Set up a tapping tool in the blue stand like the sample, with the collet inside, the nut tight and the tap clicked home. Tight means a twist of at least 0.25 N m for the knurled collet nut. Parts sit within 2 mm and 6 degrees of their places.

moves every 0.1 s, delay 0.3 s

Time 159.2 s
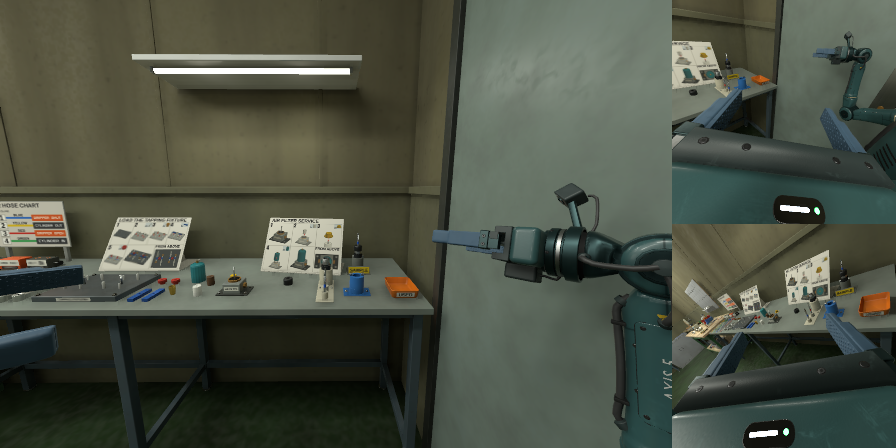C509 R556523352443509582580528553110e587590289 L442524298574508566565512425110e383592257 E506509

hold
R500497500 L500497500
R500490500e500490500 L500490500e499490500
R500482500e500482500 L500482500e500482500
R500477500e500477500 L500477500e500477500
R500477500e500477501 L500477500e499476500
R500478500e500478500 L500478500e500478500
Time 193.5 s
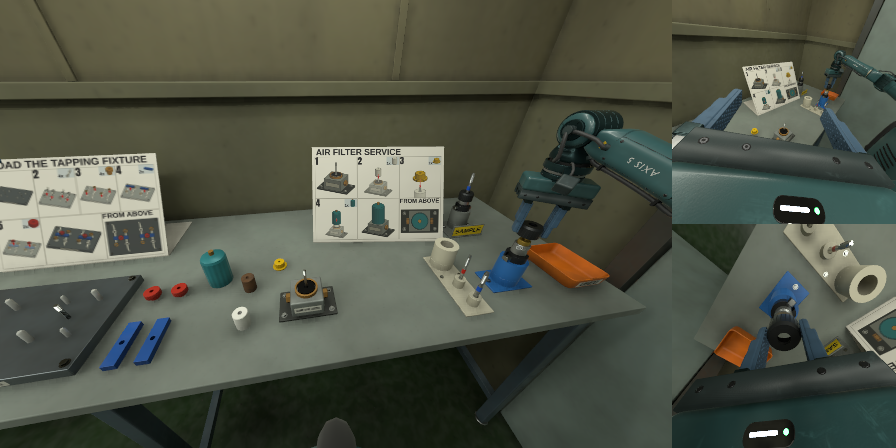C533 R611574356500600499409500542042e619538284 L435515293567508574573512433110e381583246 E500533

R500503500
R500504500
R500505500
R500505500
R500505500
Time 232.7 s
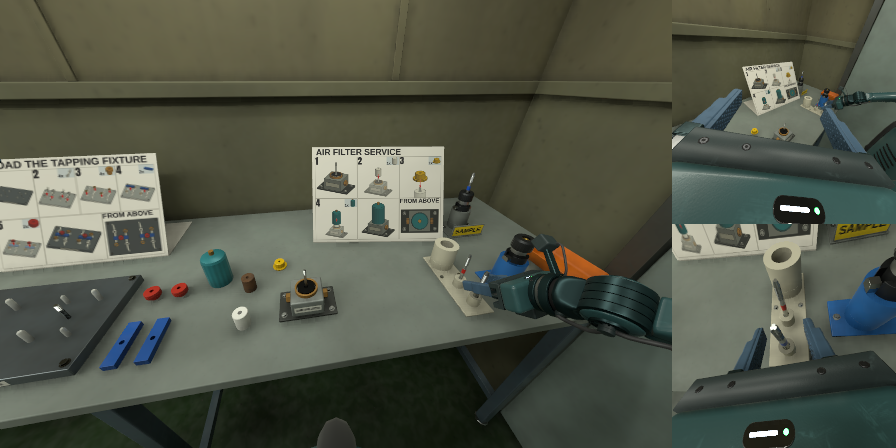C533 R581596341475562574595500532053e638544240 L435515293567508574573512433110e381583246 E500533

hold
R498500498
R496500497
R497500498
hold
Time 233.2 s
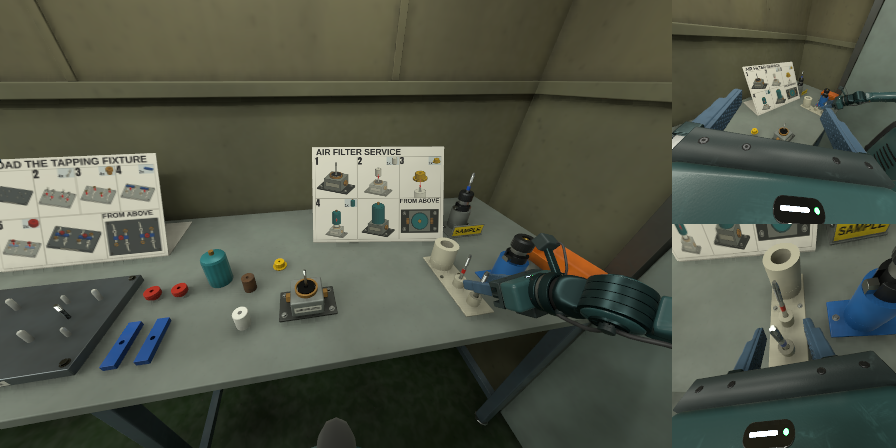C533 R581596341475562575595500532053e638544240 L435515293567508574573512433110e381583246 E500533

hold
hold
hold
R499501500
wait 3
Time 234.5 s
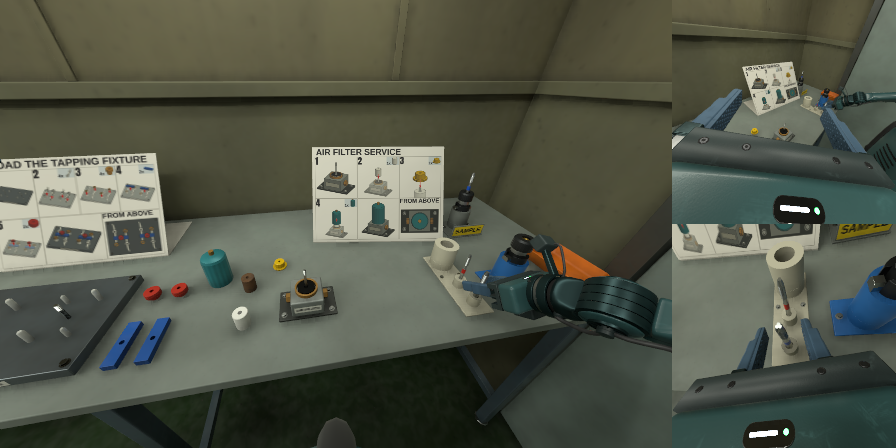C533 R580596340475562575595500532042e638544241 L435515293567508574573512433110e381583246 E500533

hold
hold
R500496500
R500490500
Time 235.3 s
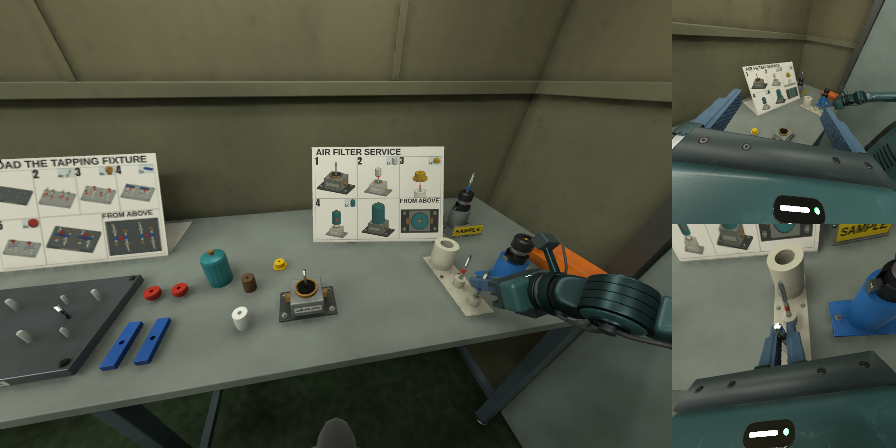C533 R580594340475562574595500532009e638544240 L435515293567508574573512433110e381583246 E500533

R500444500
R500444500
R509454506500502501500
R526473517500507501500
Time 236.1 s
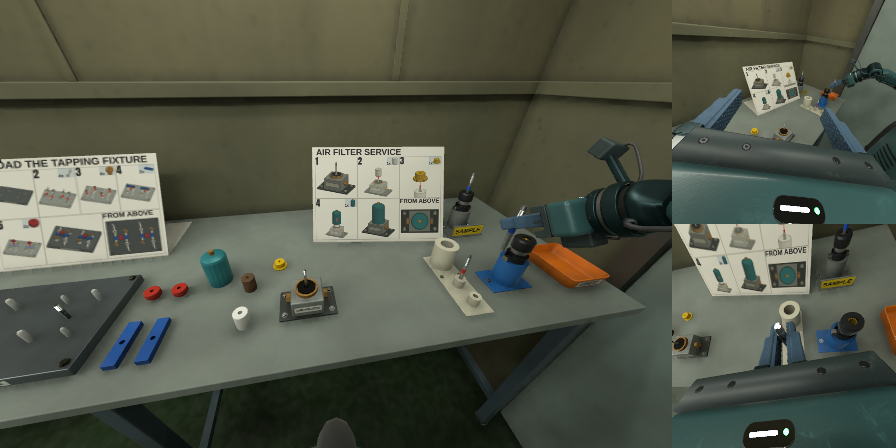C533 R585557344478562575596500528009e638541241 L435515293567508574573512433110e381583246 E500533

R537509522501510499500
R525506515500507500500e499499506 Le500501500
R513503508500504500500
R505500503
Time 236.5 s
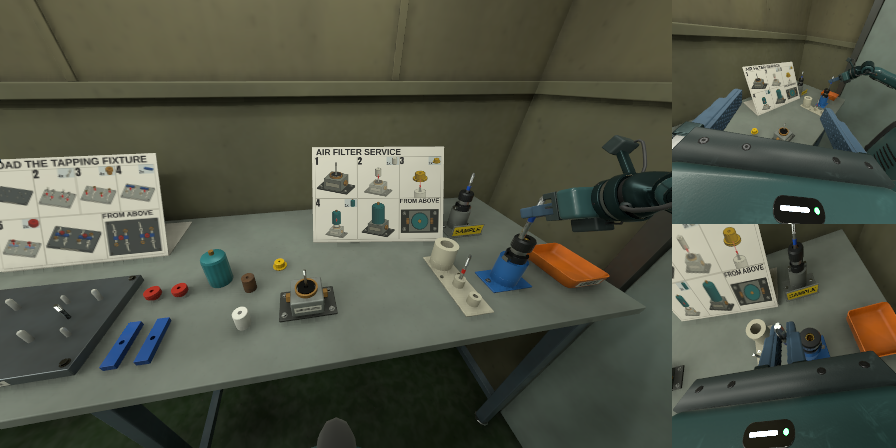C533 R605560356492562578599500511009e637542245 L435515293567508574573512433110e381583246 E500533

hold
hold
hold
R500501500
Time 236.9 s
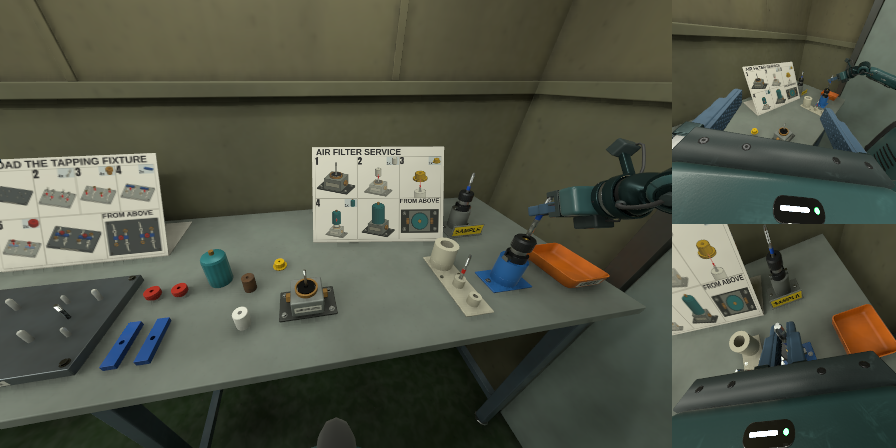C533 R612561360497562578600500504009e637542247 L435515293567508574573512433110e381583246 E500533

R499503499
R499504499
R499505500
R500506500
R500506500
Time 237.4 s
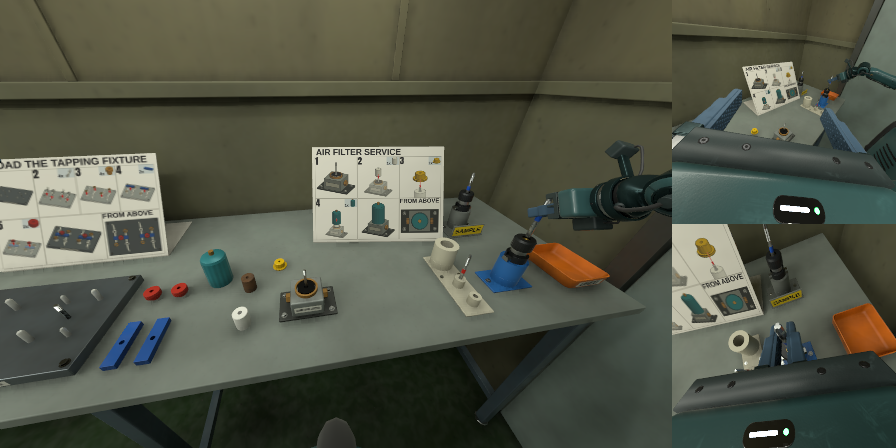C533 R611562360497562578600500504009e637542247 L435515293567508574573512433110e381583246 E500533

R500505500
R500505500
R500505500
R500506499
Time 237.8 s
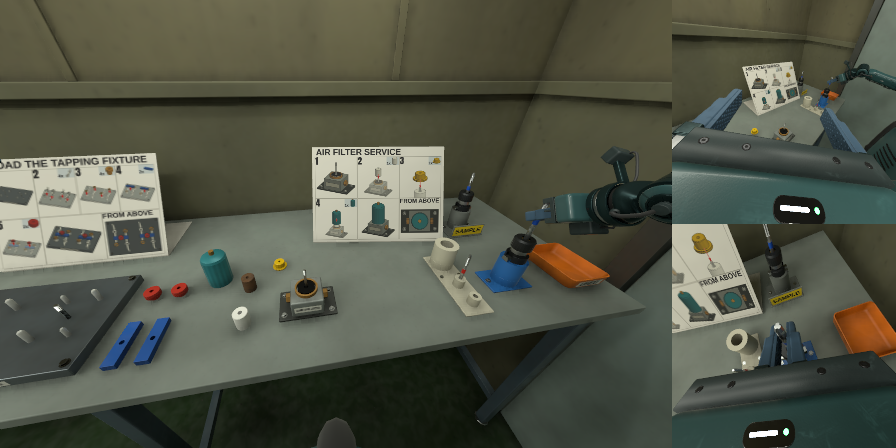C533 R611565360497562578600500504009e637542246 L435515293567508574573512433110e381583246 E500533

R500506500
R500505500
R500505500
R500505500
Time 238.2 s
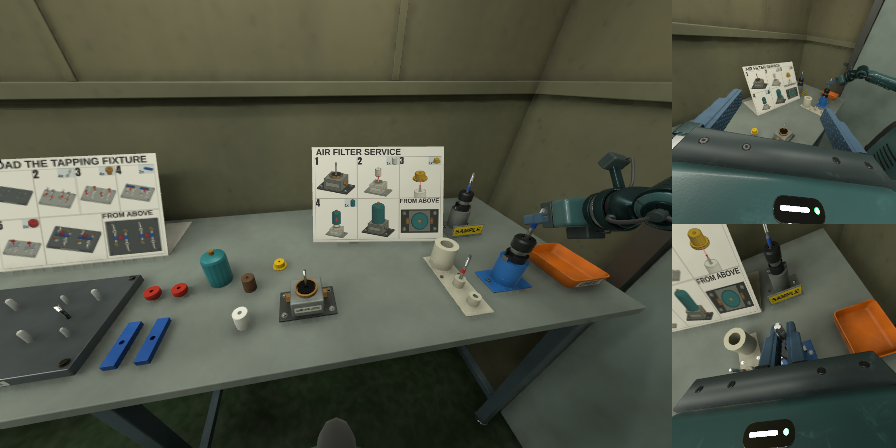C533 R611567360497562579600500504009e637542246 L435515293567508574573512433110e381583246 E500533

R500505500
R500505500
R500506500
R500506500
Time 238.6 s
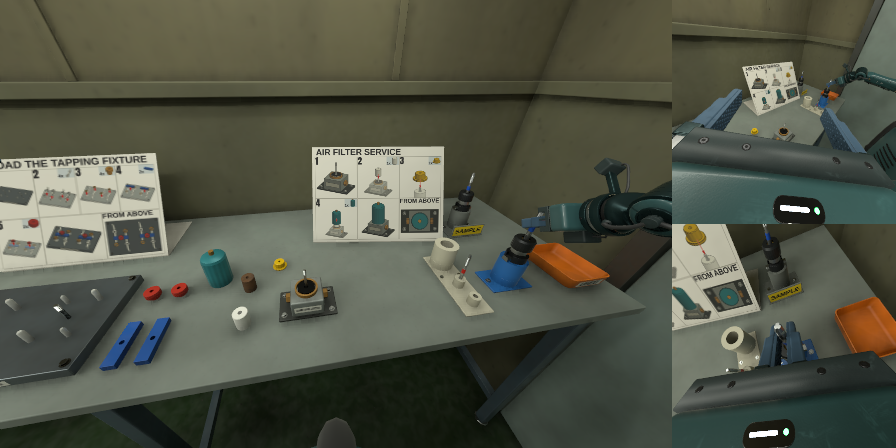C533 R611569360497562578600500504009e637543246 L435515293567508574573512433110e381583246 E500533

R500505500
R500505499
R500505499
R500507500
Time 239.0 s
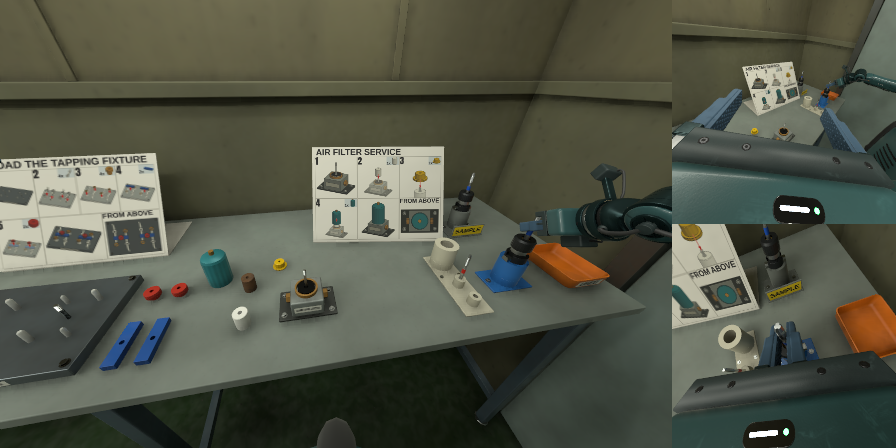C533 R611572360497562578600500504009e637543245 L435515293567508574573512433110e381583246 E500533

R499507500
R500500500500500500500
R500501500499500500500
hold
hold
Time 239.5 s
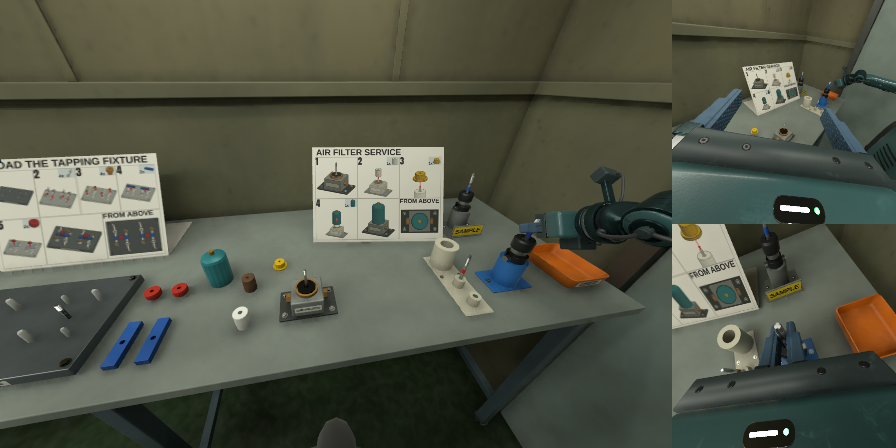C533 R612572360497561579600500504009e637543245 L435515293567508574573512433110e381584246 E500533

hold
hold
R499499500
R499498500
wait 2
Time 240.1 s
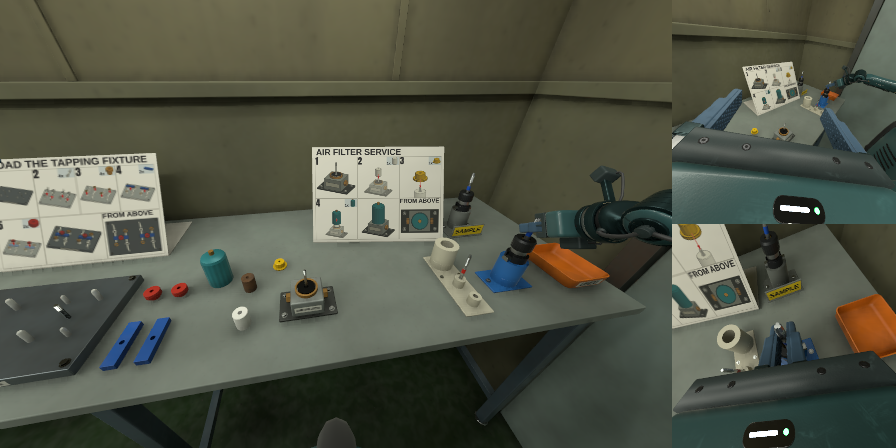C533 R612572360497562579600499504009e637543245 L435515293567508574573512433110e381583246 E500533

hold
hold
hold
R500498500500500500531
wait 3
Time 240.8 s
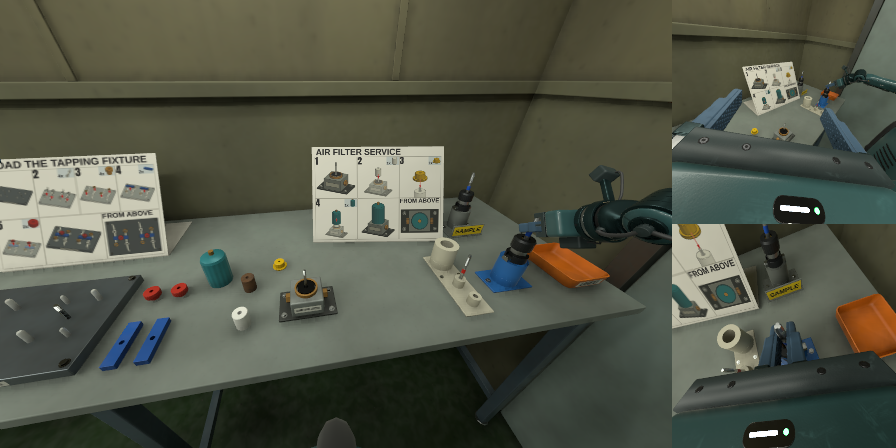C533 R611572360497562578600499504009e637543245 L435515293567508574573512433110e381583246 E500533

hold
hold
R500498497
R500494494
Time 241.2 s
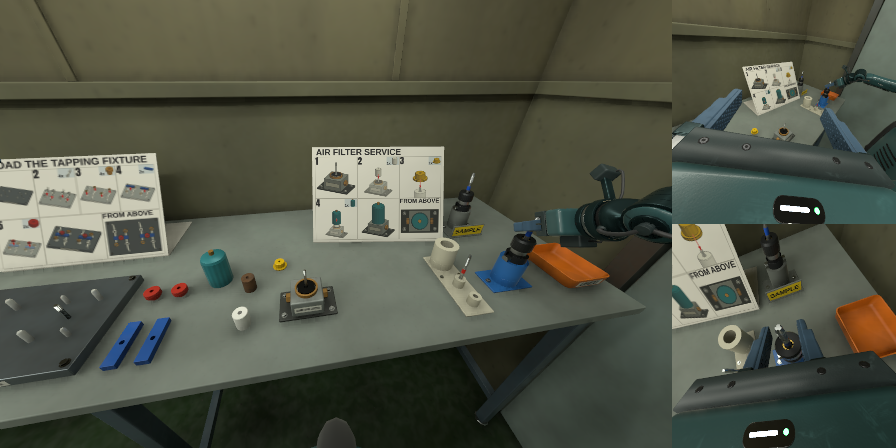C533 R611572360497562579600499504040e637543246 L435515293567508574573512433110e381583246 E500533

R500486487
R500478478
R501472469
R501471462
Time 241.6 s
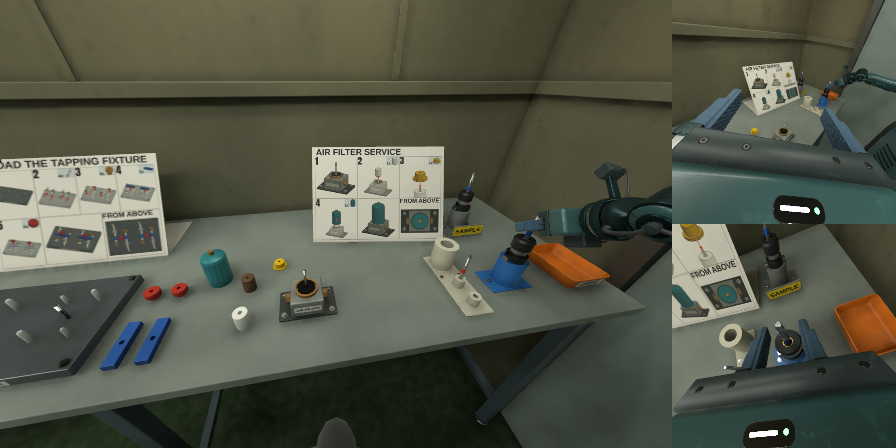C533 R611570358497562578600499504040e637543244 L435515293567508574573512433110e381583246 E500533

R501473460
R501477461
R500482468
R500489479
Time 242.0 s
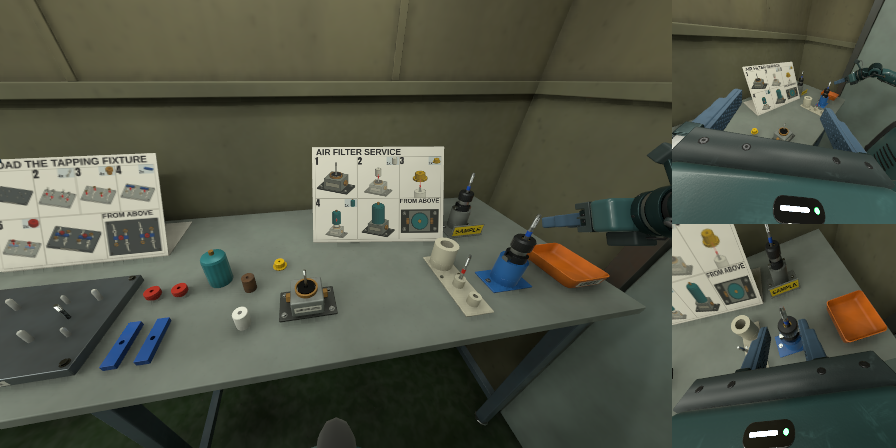C533 R612558344498562579600499504040e638540233 L435515293567508574573512433110e381583246 E500533

R500494490
hold
R500500499
R500500500500500501500
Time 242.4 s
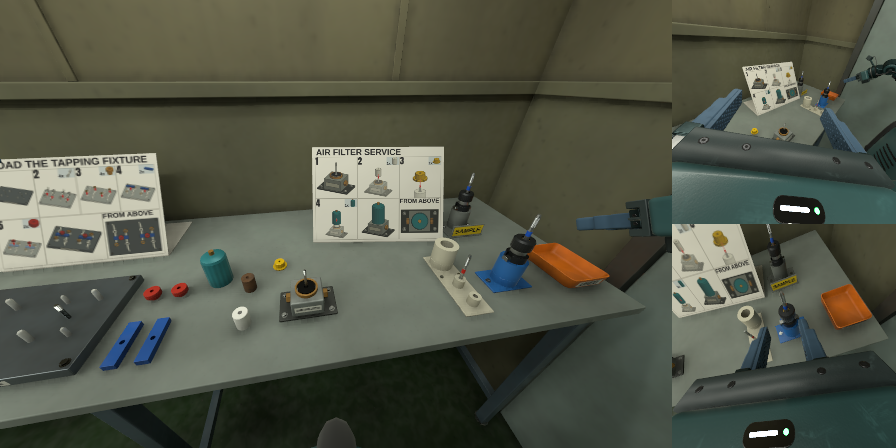C533 R612551332498562579600499504040e636538221 L435515293567508574573512433110e381583246 E500533

R500500500
hold
hold
hold
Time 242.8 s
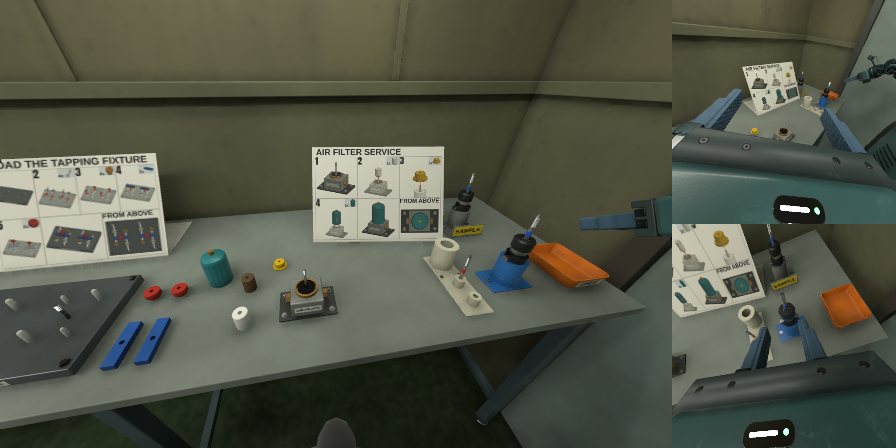C533 R612551332497562579600500504040e636538220 L435515293567508574573512433110e381583246 E500533

hold
hold
hold
hold
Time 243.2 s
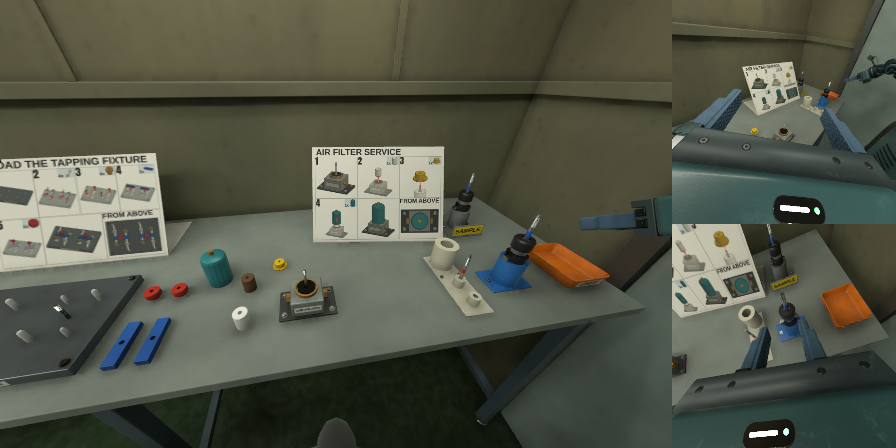C533 R612551332497562579600500504040e636538220 L435515293567508574573512433110e381583246 E500533

hold
hold
hold
hold
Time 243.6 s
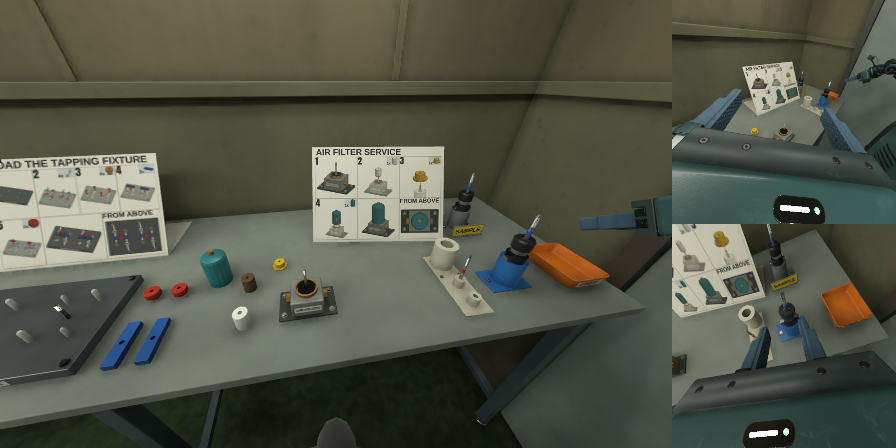C533 R612551332497562579600500504040e636538220 L435515293567508574573512433110e381583246 E500533

done
